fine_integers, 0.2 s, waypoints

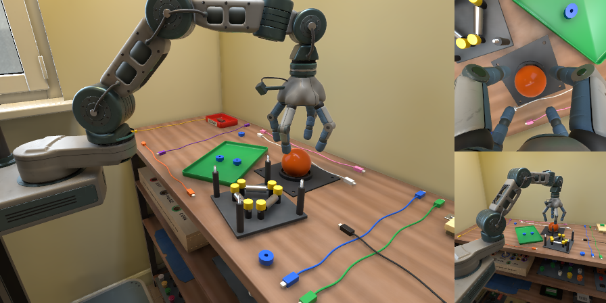R 595 -342 101, 0 0 -100, 96 29 0, 95, tips 0 -57 157, 57 0 157, 0 57 157, -57 0 158. Base. Camera 95 -787 345, 50 78 -38, 83 -55 -3
59537,-34151,10074,-18753,-25178,-24,9509,0,-5748,15736,5717,0,15730,0,5661,15709,-5681,0,15757,0,0,0

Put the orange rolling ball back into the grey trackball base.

59541,-34156,9163,-18752,-25179,-23,9529,0,-5736,15680,5730,0,15751,0,5755,15730,-5689,0,15739,-1,-2,0
